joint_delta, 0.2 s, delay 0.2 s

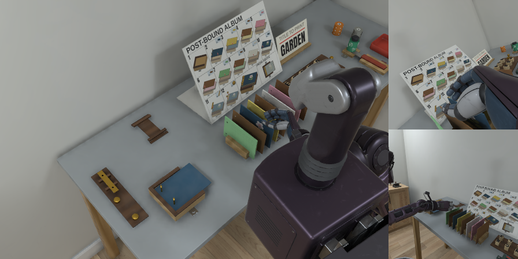R joints -30 23 8 126 -14 -20 109, 412 -252 992, 80 50 -32, 56 -81 15, 14, tips 13 26 105, 18 52 106, 3 53 105, -10 53 102, -23 55 92. Torso joints 770. Base. Camera -155 359 1895, 55 -34 -77, -53 -85 0

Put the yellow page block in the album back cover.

R445417608541472374558499t500500500m500501500l500500500 B500500500
